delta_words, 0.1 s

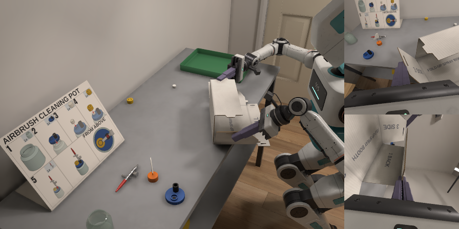R 191 767 1300, -67 -1 -74, 0 -100 1, 2. L 207 795 924, -73 66 20, 27 0 96, 0. Base. Camera 919, -2 59 81, 100 4 0

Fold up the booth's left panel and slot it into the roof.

R down 5 near 1 tipright 1 close 2 L right 8 up 1 away 39 tipnear 1 ccw 2 tipright 1 B500500500
